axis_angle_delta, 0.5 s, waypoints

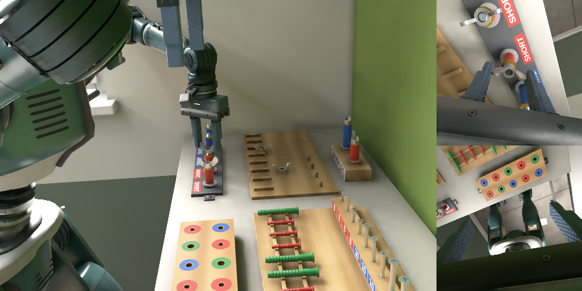R 349 -50 1229, 0 0 -100, 0 -100 0, 110. L 273 355 933, 0 0 -100, -89 45 0, 46. Base. Camera 512 -681 1333, -19 92 -36, 98 18 -7

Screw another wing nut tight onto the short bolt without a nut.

right position: 0.0 0.0 0.0
left position: 0.0 0.0 -0.1; rotation: 0.00 0.00 -1.00 64.3; gripper: 3.7
